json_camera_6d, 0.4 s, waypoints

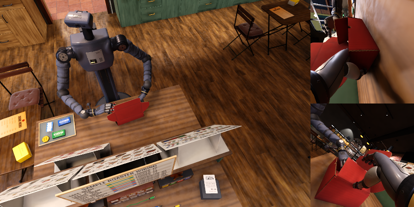R -344 51 1493, 82 22 53, 53 -64 -56, 84, tips 16 0 125, 21 99 125, 4 99 125, -13 100 121, -27 96 106. L -123 49 1611, 23 95 21, 91 -29 31, 6, tips 17 -38 123, 21 -58 124, 4 -60 125, -13 -61 122, -28 -63 109. Base. Camera 1382, -1 -57 -82
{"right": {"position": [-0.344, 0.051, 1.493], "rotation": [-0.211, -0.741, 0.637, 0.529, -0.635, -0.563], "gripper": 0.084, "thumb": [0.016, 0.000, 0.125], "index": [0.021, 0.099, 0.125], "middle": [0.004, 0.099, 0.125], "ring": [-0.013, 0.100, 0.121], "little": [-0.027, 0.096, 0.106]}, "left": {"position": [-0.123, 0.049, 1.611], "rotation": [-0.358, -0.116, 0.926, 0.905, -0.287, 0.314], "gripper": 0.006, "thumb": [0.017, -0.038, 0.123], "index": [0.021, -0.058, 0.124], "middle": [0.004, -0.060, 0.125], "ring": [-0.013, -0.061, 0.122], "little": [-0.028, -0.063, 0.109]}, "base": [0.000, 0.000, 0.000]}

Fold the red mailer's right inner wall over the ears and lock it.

{"right": {"position": [-0.343, 0.053, 1.494], "rotation": [-0.211, -0.742, 0.636, 0.527, -0.635, -0.565], "gripper": 0.091, "thumb": [0.015, -0.008, 0.124], "index": [0.021, 0.099, 0.126], "middle": [0.004, 0.100, 0.125], "ring": [-0.013, 0.101, 0.121], "little": [-0.028, 0.099, 0.104]}, "left": {"position": [-0.122, 0.055, 1.615], "rotation": [-0.349, -0.088, 0.933, 0.908, -0.278, 0.313], "gripper": 0.000, "thumb": [0.015, -0.051, 0.118], "index": [0.021, -0.054, 0.123], "middle": [0.004, -0.058, 0.124], "ring": [-0.013, -0.058, 0.121], "little": [-0.028, -0.060, 0.109]}, "base": [0.000, 0.000, 0.000]}
